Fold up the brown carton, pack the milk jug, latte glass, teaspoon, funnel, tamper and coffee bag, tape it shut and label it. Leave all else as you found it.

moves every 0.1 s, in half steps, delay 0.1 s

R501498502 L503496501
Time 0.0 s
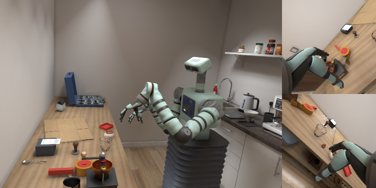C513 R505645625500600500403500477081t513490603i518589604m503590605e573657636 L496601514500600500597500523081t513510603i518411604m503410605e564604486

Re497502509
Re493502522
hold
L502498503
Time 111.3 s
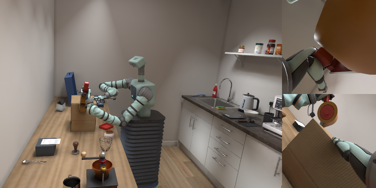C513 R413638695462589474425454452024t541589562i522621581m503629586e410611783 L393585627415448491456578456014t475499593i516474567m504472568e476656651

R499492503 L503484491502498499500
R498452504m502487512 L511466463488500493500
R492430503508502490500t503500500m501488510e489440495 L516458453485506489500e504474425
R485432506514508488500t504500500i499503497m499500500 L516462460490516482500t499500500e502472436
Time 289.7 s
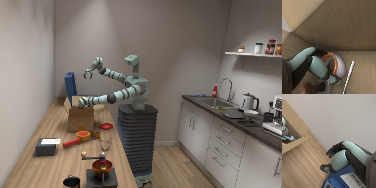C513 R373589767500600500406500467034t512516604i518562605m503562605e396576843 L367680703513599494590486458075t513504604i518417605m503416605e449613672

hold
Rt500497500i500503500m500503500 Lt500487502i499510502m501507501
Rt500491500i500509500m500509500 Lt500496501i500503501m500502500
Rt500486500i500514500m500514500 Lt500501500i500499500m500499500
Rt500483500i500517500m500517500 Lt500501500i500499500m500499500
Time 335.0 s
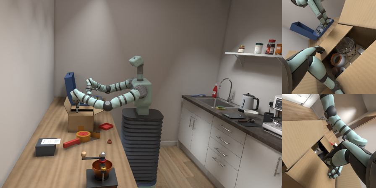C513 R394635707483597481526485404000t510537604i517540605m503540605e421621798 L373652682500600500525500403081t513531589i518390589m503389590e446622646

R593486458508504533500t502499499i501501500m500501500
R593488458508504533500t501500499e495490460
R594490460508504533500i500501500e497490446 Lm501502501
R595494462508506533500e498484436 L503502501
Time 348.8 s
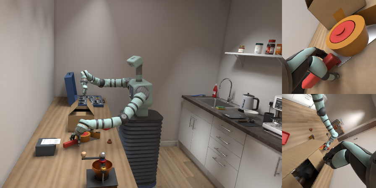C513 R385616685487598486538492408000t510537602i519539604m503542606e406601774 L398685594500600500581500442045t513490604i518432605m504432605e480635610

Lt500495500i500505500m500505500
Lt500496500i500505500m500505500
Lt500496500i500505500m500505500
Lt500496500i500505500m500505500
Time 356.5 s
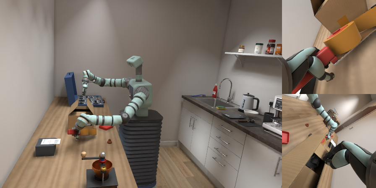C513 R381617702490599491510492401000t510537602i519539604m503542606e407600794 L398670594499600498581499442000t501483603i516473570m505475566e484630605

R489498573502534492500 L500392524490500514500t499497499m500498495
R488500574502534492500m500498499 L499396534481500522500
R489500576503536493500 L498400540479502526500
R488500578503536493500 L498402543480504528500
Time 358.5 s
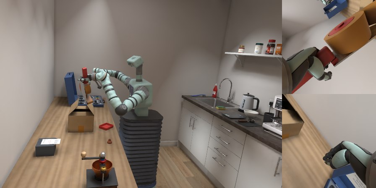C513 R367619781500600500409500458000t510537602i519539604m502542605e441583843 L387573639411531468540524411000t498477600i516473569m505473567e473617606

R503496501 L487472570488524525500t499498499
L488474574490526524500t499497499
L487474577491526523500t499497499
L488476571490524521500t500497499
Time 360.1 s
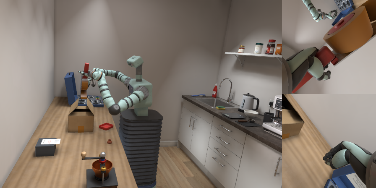C513 R367619781500600500409500458000t510537602i519539604m502542605e440583843 L381565663400503493508517402000t496474599i516473569m505473567e463619614

Lt493506500i500499493m499499491
Lt491507499
Lt491505497
Lt496500497m500499492
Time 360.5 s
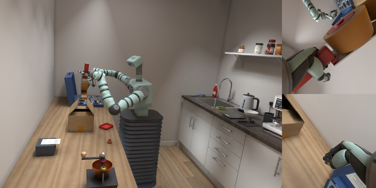C513 R367619781500600500409500458000t510537602i519539604m502542605e440583843 L381565663400503493508517402000t489480599i516473568m505473566e463619614

Lt500498498
hold
L504496499502500499500
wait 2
Rt500501500i500502501m500499500
Rt519509497i502521504m500510504
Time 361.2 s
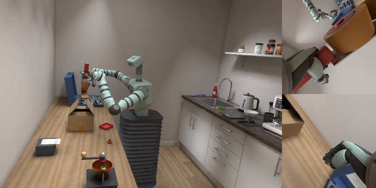C513 R367619781500600500409500458000t510537602i519540605m502542606e440583843 L381565663400503493508517402000t488479596i516473568m505473566e464619614

Rt534520488i506546500m497541506
Rt537531476i505566484m498567494
Rt521537467i504561473m502568480
Rt503533469i500539475m504548475
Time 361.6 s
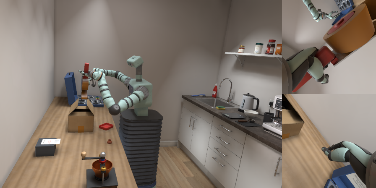C513 R367619781500600500409500458025t549566582i525602598m500605604e440583843 L381565663400503493508517402000t488479596i516473568m505473566e464619614

Ri498518484m503520486
Rt496510490i498506493m501507493
Rt497503498m500504496
R501500477498500504500t499502499i500503496 L503494501
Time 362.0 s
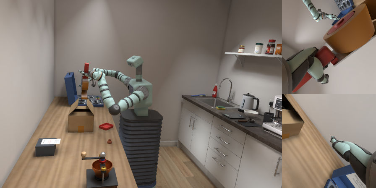C513 R367619781500600500409500458023t546587561i523617586m503627588e440583843 L381565663400503493508517402000t488479596i516473568m505473566e464619614

R499504435497498509500t498501500 L501494502
R498508405496496512500t499500501m500501499 L498496501499500498500
R496508396495498513500t501500501i500503497m500501498 L497498499499502498500
R502508397492498513500 L498498501499502498500
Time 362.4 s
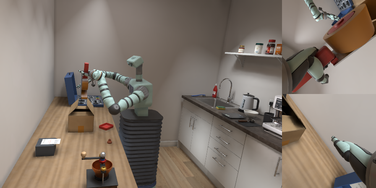C513 R366621763492600497410492457024t545587562i523618585m503629585e431589836 L380565664400503493507516402000t488479596i516473568m505473566e463619614

R510510398492498513500i500503497 L501496502e492500506
R518510403495496513500i500502497m500501498 L502494503499502498500e492500506
R524510404495496513500i500502497m500501499 L501494504497502499500
R531508404492498513500i500502498m500502498 L499494503
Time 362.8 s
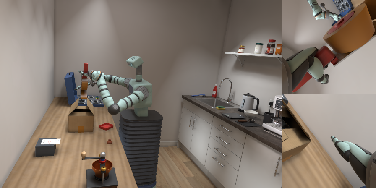C513 R368624743484598492412483456024t546588562i523620583m503628588e423595828 L379565664400504494506515401000t488479596i516473568m505473566e462619615

R539508405492498513500m500502497 L499496503499500498500
R547510410493496512500m500502497 L499496503498502497500
R554510412495496513500i500501498 L499496503
R559510416493498515500i500500499m500501498 L499496503499502498500
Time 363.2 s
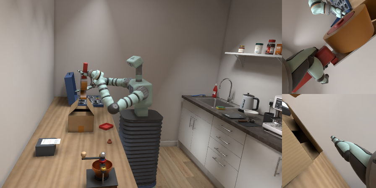C513 R377626722475596487415472455025t546588562i523621581m503628587e414602814 L378565665400504495506513401000t488479596i516473568m505473566e461617615

R564510420492498513500i500499501
R562512424493496512500 L501494504499500498500
R556514426493496512500 L499496506498500497500
R538522425495494511500 L498496504
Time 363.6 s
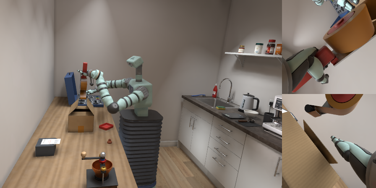C513 R391630702465592481420460455024t546588562i523621581m503627588e409611793 L377565665400505495505511401000t488479596i516473568m505473566e461616615

R515532427496490508500 L499496503499502498500
R495540436496488505500 L499496506497502499500
R482546449496490505500e504514473 L499496506
R480550468498492504500 L499496506499502498500
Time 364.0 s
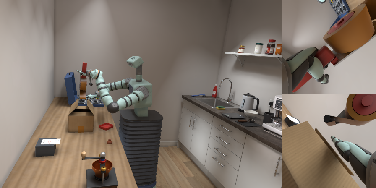C513 R391639687462589476425455451024t546588562i523621581m503627588e410617782 L376565666400505496504509401000t488479596i516473568m505473566e460615616

R487550485 L499494506498502497500
R493548497 L499494506
R497552502t502499501m500501498 L499496506499500498500
R494554502 L498498504499502498500
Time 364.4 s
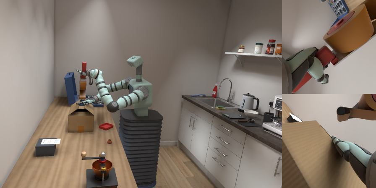C513 R389650684462589474427454450023t545589561i523621581m503628587e411622781 L376565667400506497504508400000t488479596i516473568m505473566e459614616

R494556502t503498502m500501498e507518503 L498496504499502498500
R495554503e507516500 L498496504498500497500
R495552503m500501497e509520499 L499496506496500498500
R498542504t503498502m500501497e506516498 L495498528
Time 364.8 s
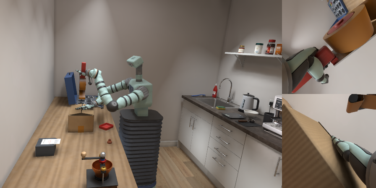C513 R388660684462589474427454450024t546588562i523621581m504628587e413626781 L374565667400507497503506400000t488479596i516473568m505473566e459613616

R498524504m500500498 L484504569
Rt503498501i499499501m500499498 L477506593
Rm501497501 L475508602e456506567
Rt502498501i499498502m500498499 L476510603e459508574
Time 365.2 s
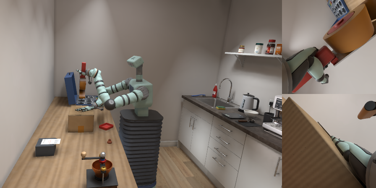C513 R387662684462588473427453450027t547587562i523622579m504630584e414628781 L370567682400507497503505400000t488479596i516473568m505473566e453613623

Ri499497504m500498499 L478508602e463502574
Rm499498500 L481506600e466500574
Rt501499501m499498502 L480508598e472500575
Rt502499501i498495506 L479510600e475496577
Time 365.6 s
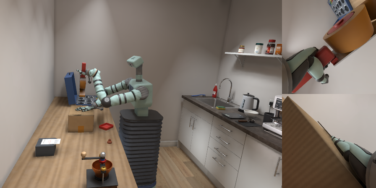C513 R387662684462589473427454450026t546587562i523623578m504629581e413627781 L364570708400507498503505400000t488479596i516473568m505473566e442614644

Rm499499504 L480510598
Ri498494506 L481520593e485482556
Rt502498501m500498504 L483536585e491476533
R499512503i499494506 L486554568e495484518
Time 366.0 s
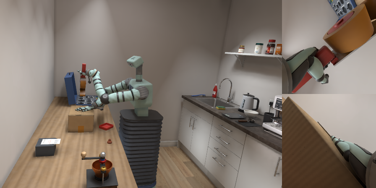C513 R387662684462589473427454450026t547587562i523621580m503630583e413627781 L359576729400507497503505400000t488479596i516473568m505473566e439610657

Rm500498503 L490572548e500502507
Rt504498501i498496505m500497503 L493588529e506532505
Rt505498501m499497504 L499596513
Ri498495506 L502596503
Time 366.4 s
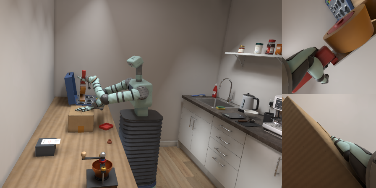C513 R387662684462589473427454450026t547587562i523621580m504629584e413627781 L356593736400507497503505400000t488479596i516473568m505473566e439613659

Rt502499501i498495506m499496505 L502598499
Rt500499501m500497504 L502576499
Ri498495505 L502532499
Ri498496504
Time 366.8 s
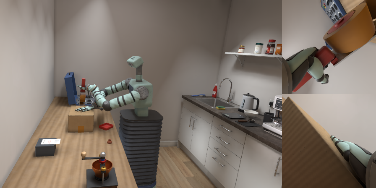C513 R387662684462589473427454450025t547587562i522620582m503629586e413628781 L356611737400507498503505400000t488479596i516473568m505473566e444627660

Rt501499501 L502496499
Rt501499501i498496504
Rt502499501
Rt500499501
Rt501499501 L499494498
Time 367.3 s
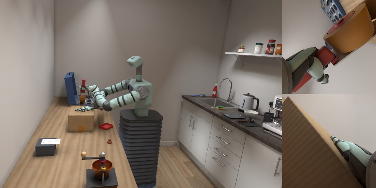C513 R387662684462589473427454450025t547587562i522620582m503629586e413628781 L356612737400507498503505400000t488479596i516473568m505473566e444627660

hold
Rt500499501
Rt500499501
hold
Rt500499501 L502496496
Rt501499501 L506496481
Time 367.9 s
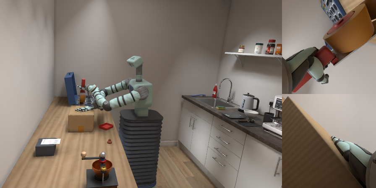C513 R387662684462589473427454450025t545587562i522620582m504629586e413627781 L356611736400507498503505400000t488479596i516473568m505473566e444627659

L511498466
Rt502499501m500497503 L510498464492498496500
L508498473484496491500
L505498482479494490500
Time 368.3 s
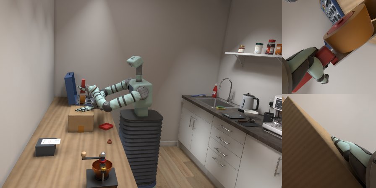C513 R387662684462589473427454450025t545587563i522620582m504629586e413628781 L358612730400509496504501400000t488479596i516473567m505473566e444625653

Rt501499501i498497504 L503498486473492489500
Rt501499501 L503498486471492486500
L504498488471494486500
Ri498497503 L504498488471494486500
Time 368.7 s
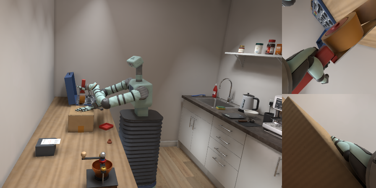C513 R387662684462589473427454450025t546587563i522621582m504629585e413628781 L358612727402515488509481402000t488479596i516472568m505473566e441617652

L503498486471494486500
L503498491482496491500
L503496493
Ri498496503 L503496493493500497500t497497498
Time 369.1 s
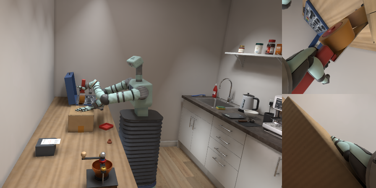C513 R387662684462589473427454450025t546587562i522621581m504629585e413628781 L359613726403519483511468406000t490481597i517471569m505473567e440612652

hold
Rt500499501 L502498496495502496500
Ri498496504 L501498502507508495500
Rt501499500i499496504 L502498506517512496500
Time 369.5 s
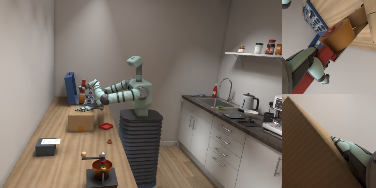C513 R387662684462589473427454450025t545587562i522620581m504629585e413628781 L359613726403520484509470405000t489480596i517471569m505473567e440613652

L503500501512510497500
Ri499497504 L504498495504506495500
Rt502499501m500497504 L505494487498502494500
Rt502498501 L507488478495498493500
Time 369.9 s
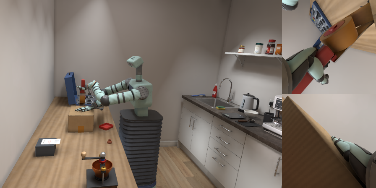C513 R387662684462589473427454450025t545588562i522620581m504629585e413627781 L359613727403523491504477403000t488480596i516471569m505473566e441613650

Rt500499501 L508480473501498497500t500498500
Rt499500501m500498503 L510476469510500500500
Rt498500501 L511476466514502503500
Rt500499501m499498503 L510478464514502503500
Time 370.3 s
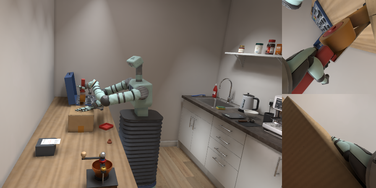C513 R387662684462589473427454450025t544588562i523620581m504629586e413628781 L360610721403523491505483402000t489480596i517471569m505473566e443615644

Rt500500501i499497504 L508478463514500503500
Rt501499500m500497503 L510482464516500501500
L508482463516502501500
Rt499500500i499498502m500497503 L510482464514502503500
